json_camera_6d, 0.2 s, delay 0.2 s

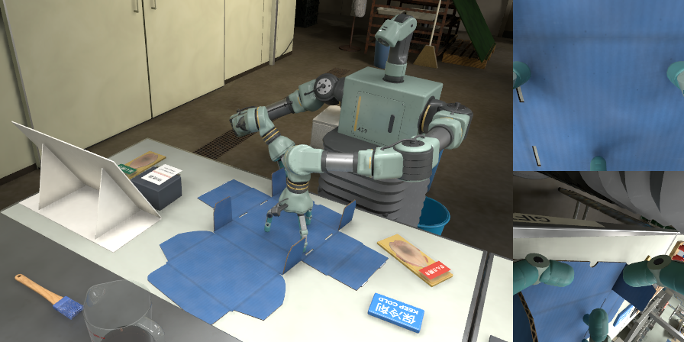R 151 14 1481, 62 79 2, 49 -37 -79, 46, tips 0 -31 133, 27 16 133, -27 16 132. L 105 176 1285, -4 87 50, -98 -14 15, 130, tips 0 73 147, 63 -36 147, -63 -37 147. Base. Camera 803, 4 -87 -49
{"right": {"position": [0.151, 0.014, 1.481], "rotation": [0.614, -0.494, 0.616, 0.495, -0.368, -0.787], "gripper": 0.046, "thumb": [0.000, -0.031, 0.133], "index": [0.027, 0.016, 0.133], "middle": [-0.027, 0.016, 0.132]}, "left": {"position": [0.105, 0.176, 1.285], "rotation": [-0.203, 0.480, -0.854, -0.978, -0.138, 0.155], "gripper": 0.130, "thumb": [0.000, 0.073, 0.147], "index": [0.063, -0.036, 0.147], "middle": [-0.063, -0.037, 0.147]}, "base": [0.000, 0.000, 0.000]}

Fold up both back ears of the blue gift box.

{"right": {"position": [0.151, 0.013, 1.479], "rotation": [0.614, -0.494, 0.616, 0.495, -0.367, -0.788], "gripper": 0.047, "thumb": [0.000, -0.031, 0.133], "index": [0.027, 0.016, 0.133], "middle": [-0.027, 0.016, 0.132]}, "left": {"position": [0.104, 0.195, 1.296], "rotation": [-0.207, 0.478, -0.853, -0.977, -0.141, 0.158], "gripper": 0.130, "thumb": [0.000, 0.073, 0.147], "index": [0.063, -0.036, 0.146], "middle": [-0.063, -0.037, 0.146]}, "base": [0.000, 0.000, 0.000]}
